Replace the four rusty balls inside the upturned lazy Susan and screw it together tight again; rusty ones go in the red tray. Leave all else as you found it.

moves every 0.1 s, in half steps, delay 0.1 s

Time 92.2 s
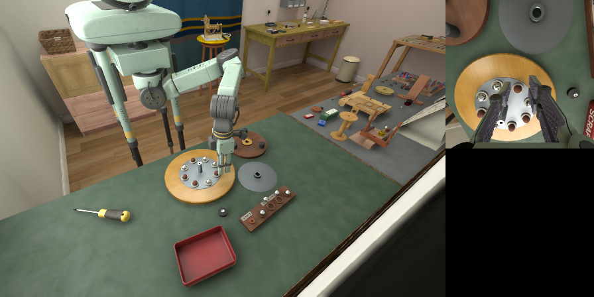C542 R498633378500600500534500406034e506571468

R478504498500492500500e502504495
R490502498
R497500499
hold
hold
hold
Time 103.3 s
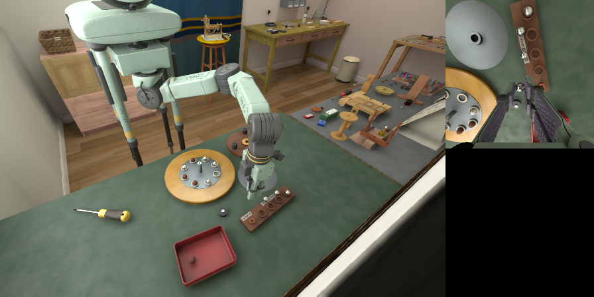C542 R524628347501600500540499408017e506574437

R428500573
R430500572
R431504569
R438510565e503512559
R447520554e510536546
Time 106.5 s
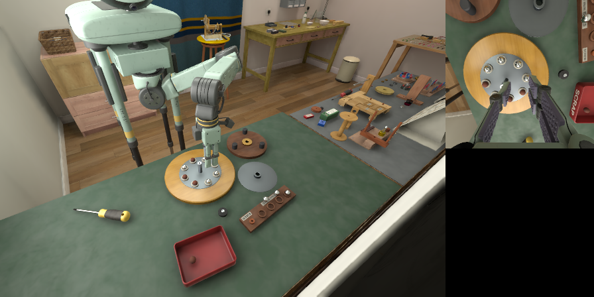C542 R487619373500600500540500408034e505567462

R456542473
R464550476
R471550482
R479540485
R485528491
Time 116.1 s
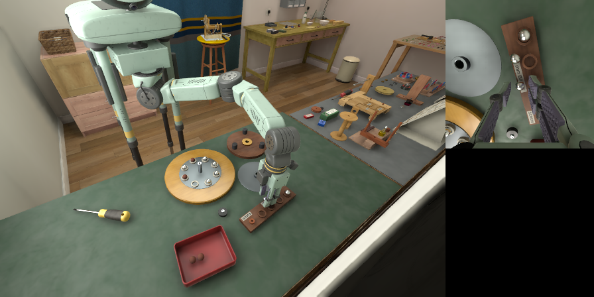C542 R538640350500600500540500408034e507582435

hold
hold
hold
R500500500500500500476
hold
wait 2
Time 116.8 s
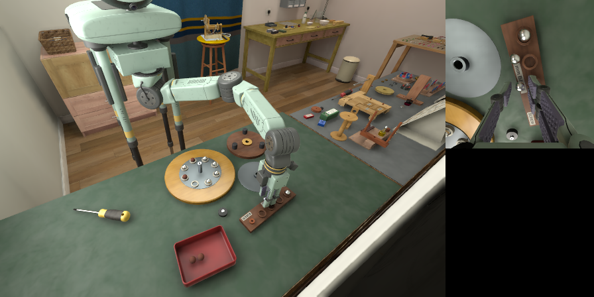C542 R538641350500600500540500408029e507582435

hold
hold
hold
hold
R500490500
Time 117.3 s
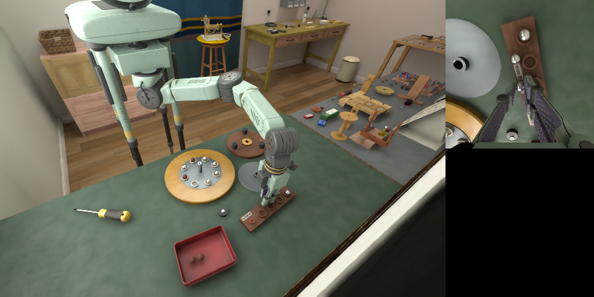C542 R538641350500600500540500408017e507583435

R500474500
R496458500
R488450503
R473454507
R453462513
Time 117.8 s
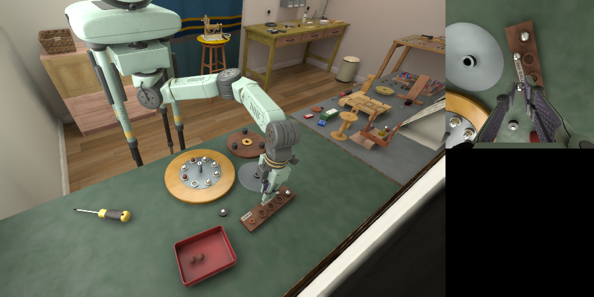C542 R537635350500600500540500408017e506579435

R431474517
R414486522
R405496522
R401500523
R405500522
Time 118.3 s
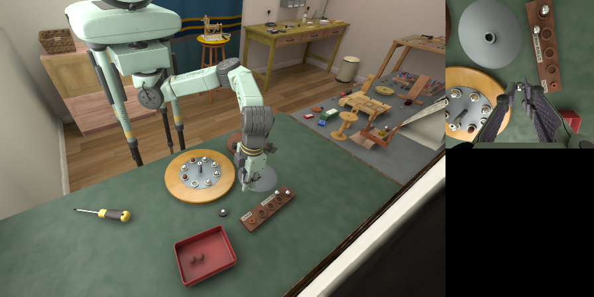C542 R517627355501600500540499408017e506572445

R403500523
R401500523e501496517
R406500524e508520510
R410504522e508522503
R417510519e502508499
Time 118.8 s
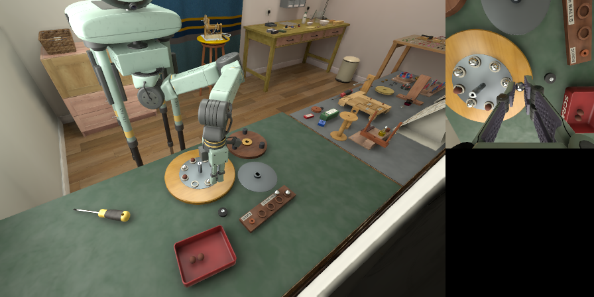C542 R491627361501600500540499408017e506570451

R431518516e500502496
R449530512e502508495
R468538507
R484540502
R494534500
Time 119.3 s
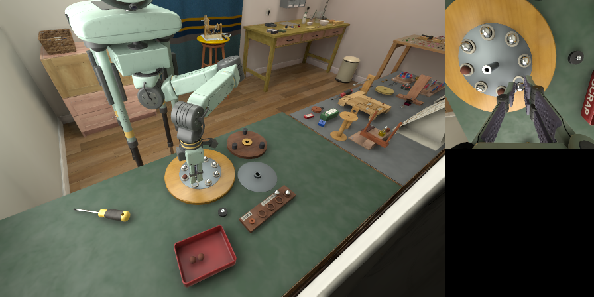C542 R476632365500600500540500408017e507573450

R498526501
R500514500
hold
hold
hold
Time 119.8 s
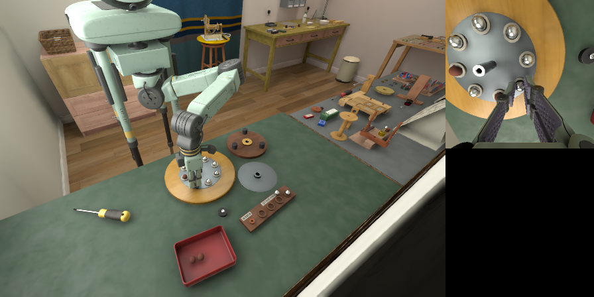C542 R474639365500600500540500408016e508575449

R500500500500500500517
hold
hold
hold
hold
hold
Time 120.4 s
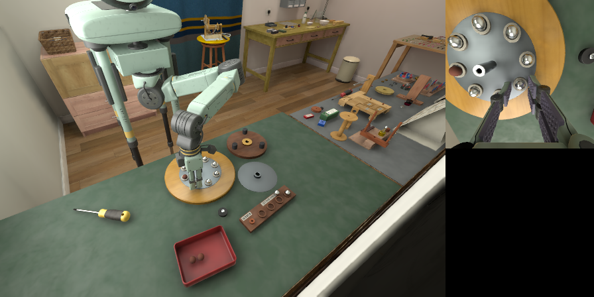C542 R474639365500600500540500408034e508575449

R500492500
R498476501
R495468504500518500500
R493476505500552500500
R493486505500580500500
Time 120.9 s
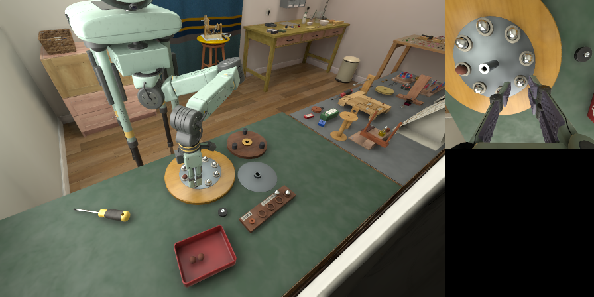C542 R474635366500600500535500406034e507573450

R493492503500592500500
R493494505500594500500e508532494
R493494505500596500500
R493496505500598500500
R493498505500598500500
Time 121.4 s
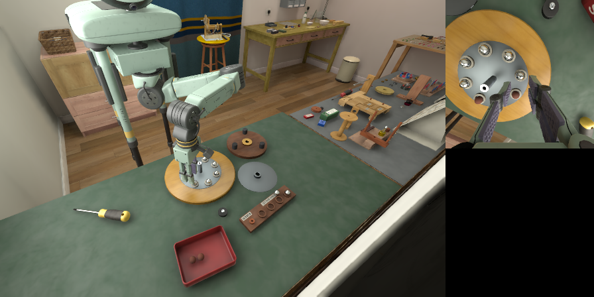C542 R472633367500600500455500411034e509580449

R493500505500598500500
R492498506500598500500
R492500506500596500500e500500500
R492500506500596500500e499492503
R492500506500596500500
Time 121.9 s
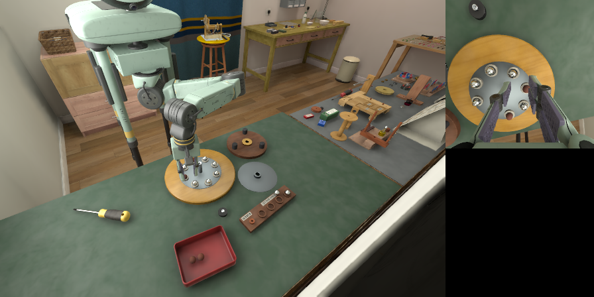C542 R470632368500600500402500481034e510585448

R492500506500598500500e502508499
R492500506500598500500e500492504
R492500506500598500500e501500502
R493502505500590500500
R495502504500580500500e501502502
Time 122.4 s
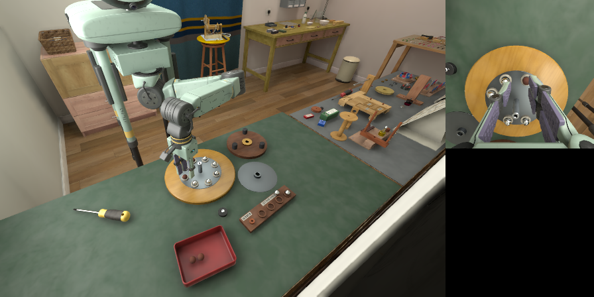C542 R467632370500600500424500565034e510585448

R492502506500560500500e497480508
R487504510500530500500e497482508
R487504510
hold
R498500501500500500500
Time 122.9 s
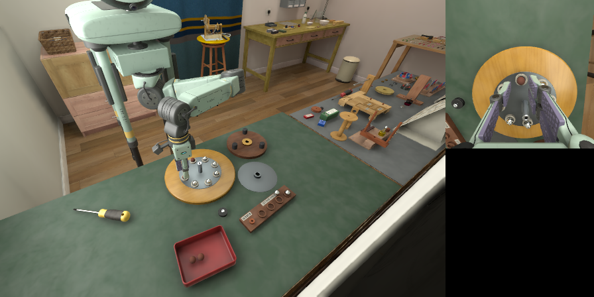C542 R465633372500600500460500592034e510583449

hold
hold
hold
R498510501
R498520501
R500526500
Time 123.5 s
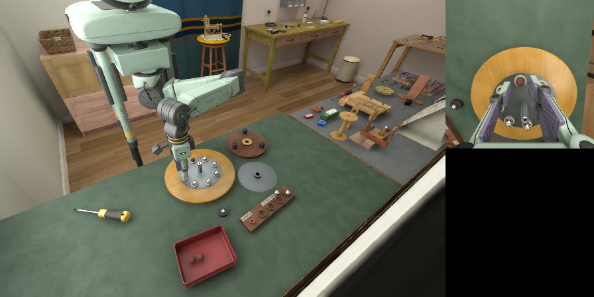C542 R464634372500600500460500592034e510584449

R500526500
R500520500
R500514500
R500508500
hold
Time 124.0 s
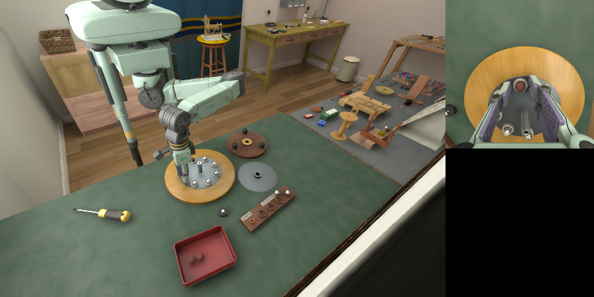C542 R464640372500600500460500592034e510586449

hold
hold
R500500500500500500476
hold
hold
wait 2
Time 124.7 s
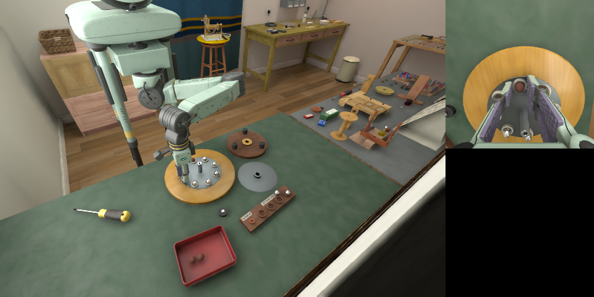C542 R464640372500600500460500592027e510587449

R499500498
R499500498498500501500
hold
R499490498
R499474498
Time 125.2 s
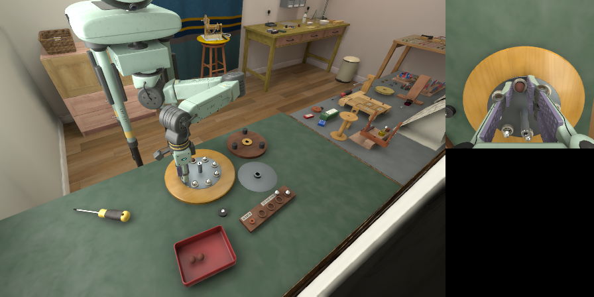C542 R464640372500600500460500592026e510587449

R502462495
R505452487
R512456471
R521466450
R529478429
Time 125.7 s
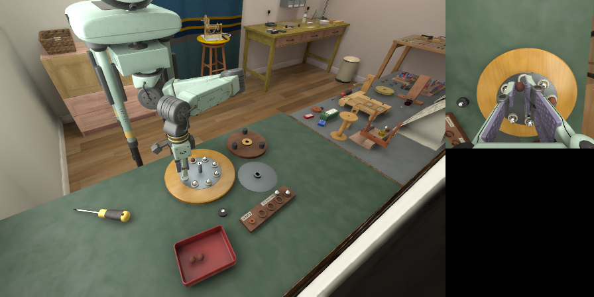C542 R465631370500600500460500592017e509582447

R535490416
R536498409
R537500407
R537500407
R538502404
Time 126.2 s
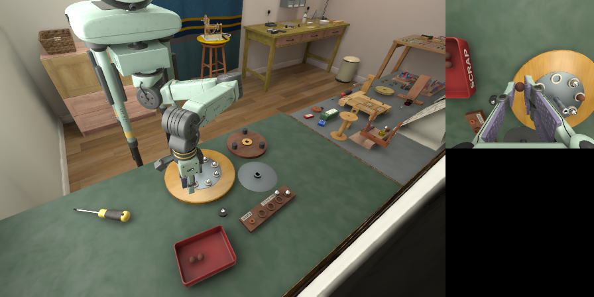C542 R475627347499600501460499592017e505581430

R538502404
R537502407
R539502406
R537506407
R533516417
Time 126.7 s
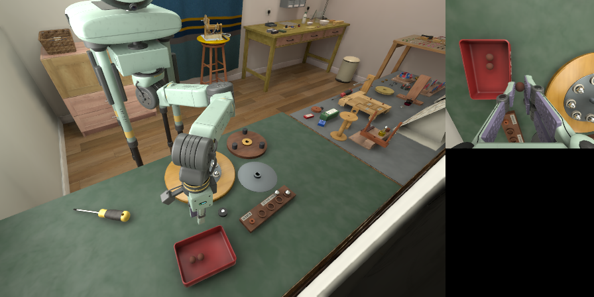C542 R485627322499600501460499592017e496581410

R527528435
R518538456
R511548474
R504554490499502498500
R503548497
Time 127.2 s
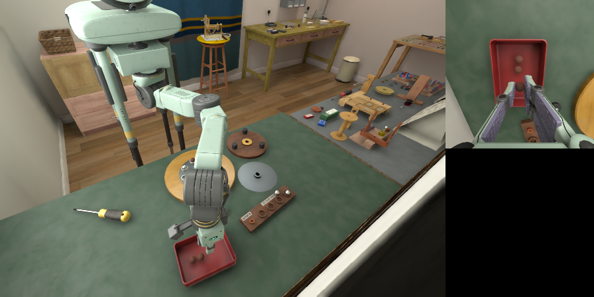C542 R491635306500600500460500592017e486586396

R502536499
R500526500
R500514500
R500506500
hold
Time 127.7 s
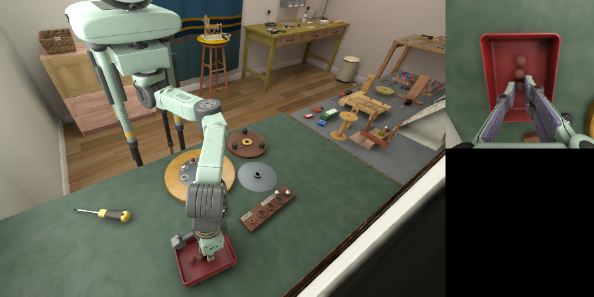C542 R491643306500600500461500592017e487590396

hold
R500504500500500500517
hold
hold
hold
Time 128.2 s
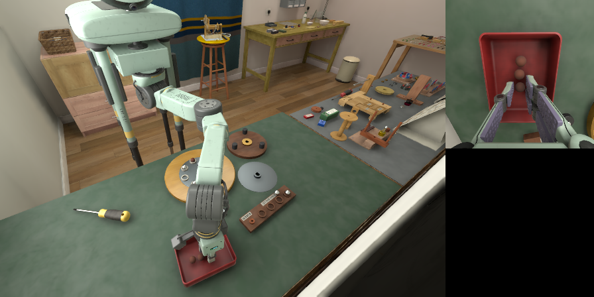C542 R491644306500600500461500592023e487591396

hold
hold
R500492500
R500476500
R501460502
R503450503
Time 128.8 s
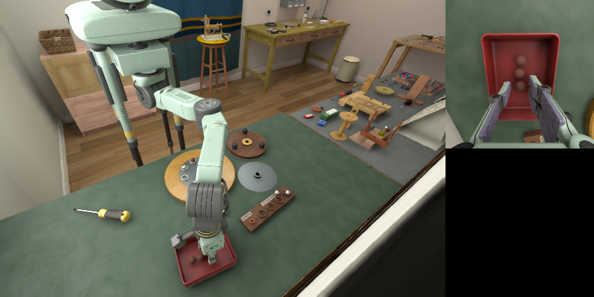C542 R491642306500600500461500592034e487589396

R513452510
R524460521
R541472537
R555484551
R569494562
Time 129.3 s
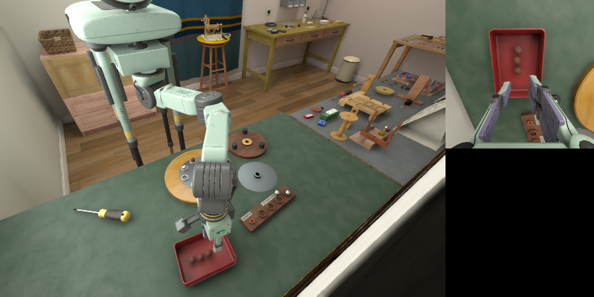C542 R495631309500600500461500592034e489584400

R575498566
R578500568
R576500568
R578500569
R578500569
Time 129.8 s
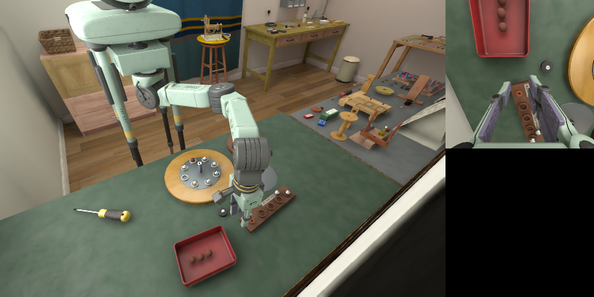C542 R516630328500600500461500592034e500583416

R578500569
R576500570
R572502565
R571508562
R561514553
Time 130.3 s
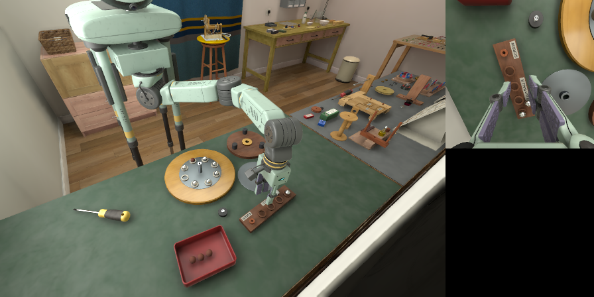C542 R536630346500600500461500592034e506584430

R545518542
R534518531
R523516519
R513512510
hold
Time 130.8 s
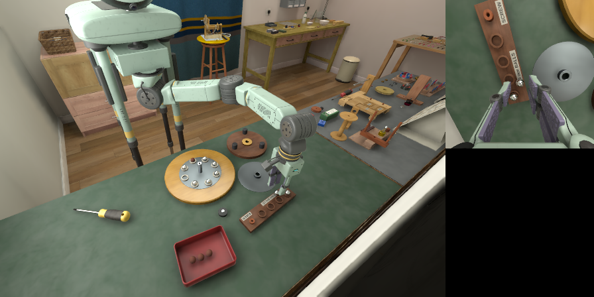C542 R548634356500600500461500592034e508586437

R501502502
hold
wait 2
R499508498
R499518498
R500524500
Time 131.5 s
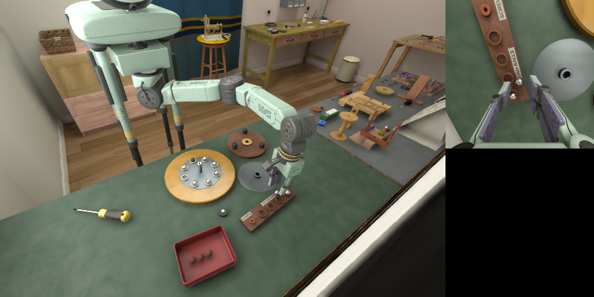C542 R549635357500600500461500592034e509587437

R500524500
R500518500
R500514500
hold
hold
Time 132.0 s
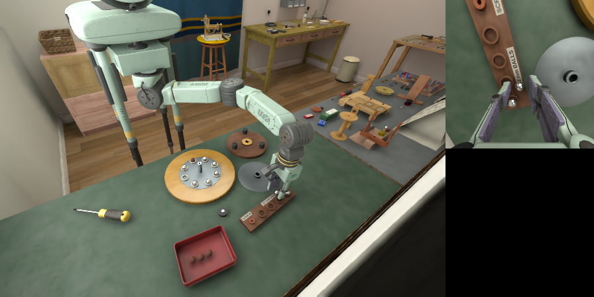C542 R549640357500600500461500592034e509589438

hold
R500500500500500500476
hold
hold
hold
hold
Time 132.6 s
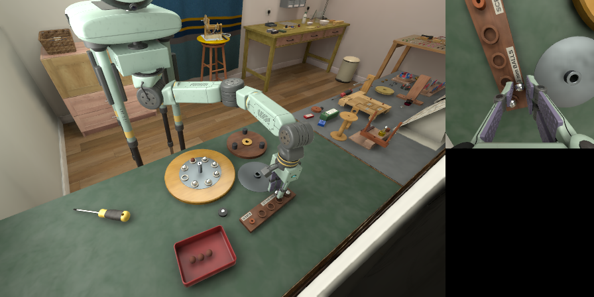C542 R549641357500600500461500592020e509589438

hold
hold
hold
R500490500
R500474500
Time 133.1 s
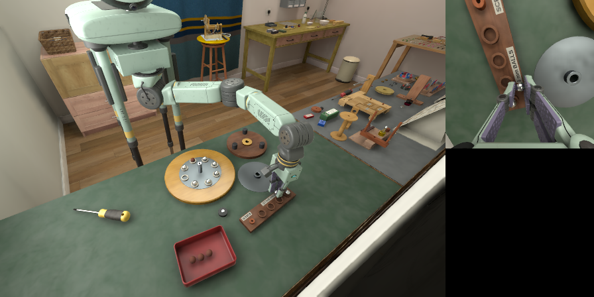C542 R549641357500600500461500592017e509589438

R499456498
R497442499
R488440503
R473448507
R450464510
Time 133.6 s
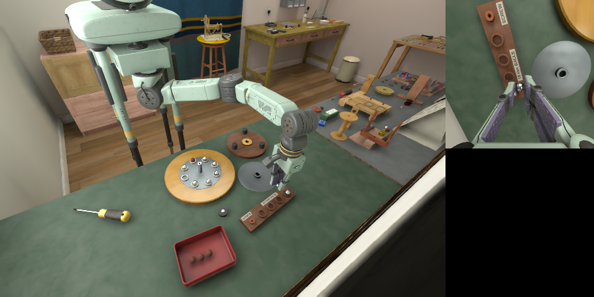C542 R548629357500600500461500592017e508583437

R429476512e506496536
R413488514e507498543
R405496517
R402500519
R401500517
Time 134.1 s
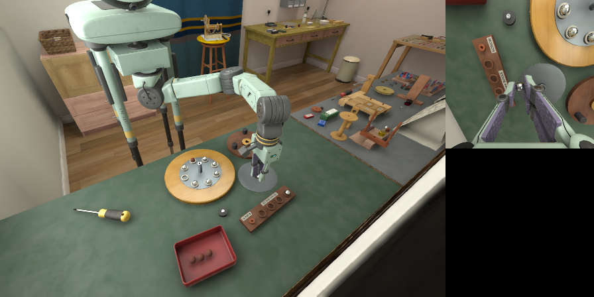C542 R528623361501600500461501592017e509580447

R403500516
R401502517
R403500516
R403500516
R401500517
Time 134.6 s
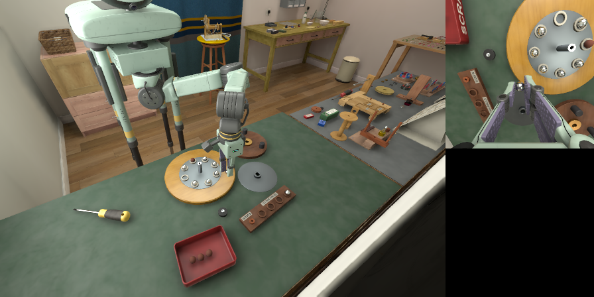C542 R502623365501600500461501592017e509579454

R403500516
R403502516
R401504517
R413512514
R433524510
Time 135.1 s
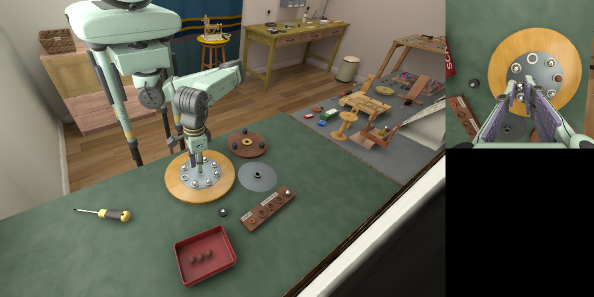C542 R476624370501600500461501592017e508576453

R451536507
R472544505
R488548503
R498546501
R500534500
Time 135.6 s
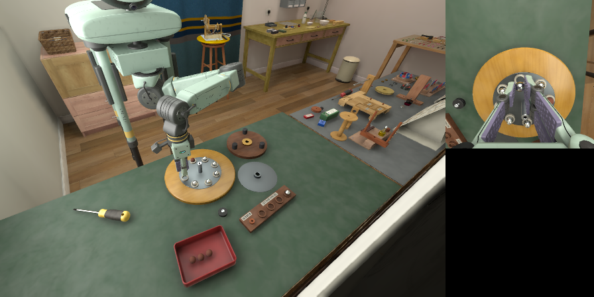C542 R464633372500600500461500592017e509578450

R500522500
R500514500
hold
hold
hold
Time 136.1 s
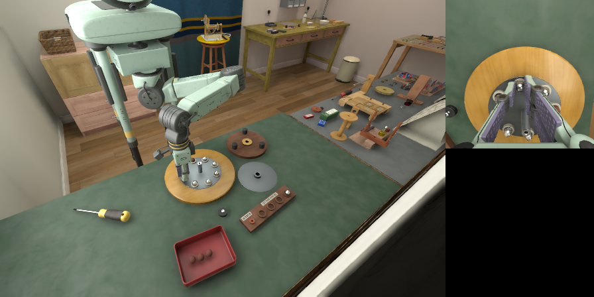C542 R464640372500600500461500592017e509581450

hold
R500500500500500500517
hold
hold
hold
hold
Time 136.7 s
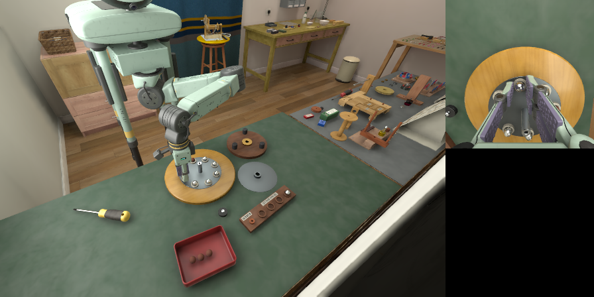C542 R464639372500600500461500592027e509581450

hold
R500498500
R500484500
R500468500
R500446500
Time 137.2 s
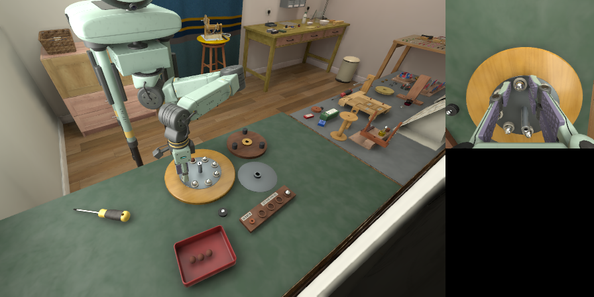C542 R464637372500600500461500592034e509581450

R500430500
R502430506
R503438514
R507456527
R510476539
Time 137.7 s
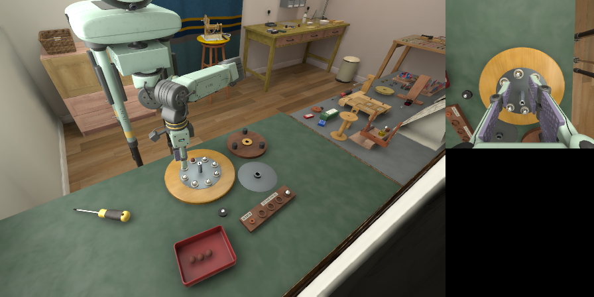C542 R465620374500600500461500592034e507573452

R512496551
R514514559
R512534556
R512548549
R509550537
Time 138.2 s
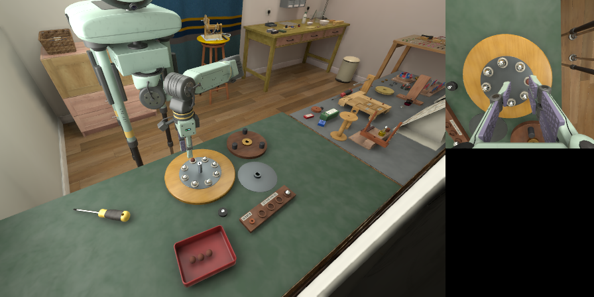C542 R468623388500600499461501592034e508576467

R505544528
R505536522
R503522514
R500512506
R501504502
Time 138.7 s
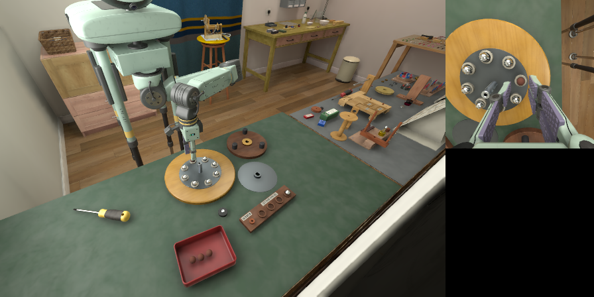C542 R469633394500600500461500592034e508583475

hold
hold
hold
R500510500
R500520500
R500526500
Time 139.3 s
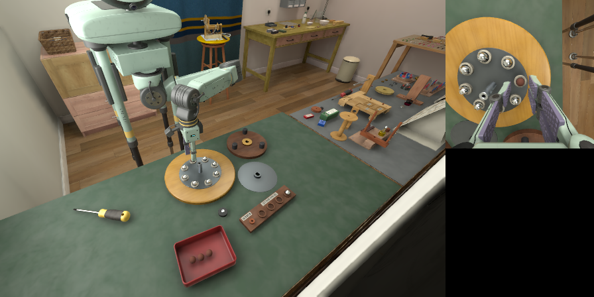C542 R469635395500600500461500592034e508583476

R500524500
R500520500
R500514500
hold
R500502500
